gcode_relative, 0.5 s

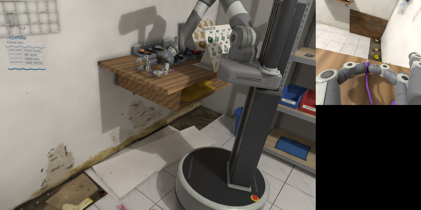R 527 30 898, 43 76 -49, 90 -39 18, 4, tips 0 -17 159, 30 106 171, 0 10 161, -30 99 175. Base. Camera 218 1287 1351, 18 -87 -45, -97 -23 7

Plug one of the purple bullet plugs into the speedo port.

G91 G1 X10.7 Y-28.5 Z37.7 A-8.5 B-5.4 C4.7 S0.4
M100 (thumb) 0.0 1.9 -1.0
M100 (index) 0.0 -8.2 4.1
M100 (middle) 0.0 -3.0 -1.9
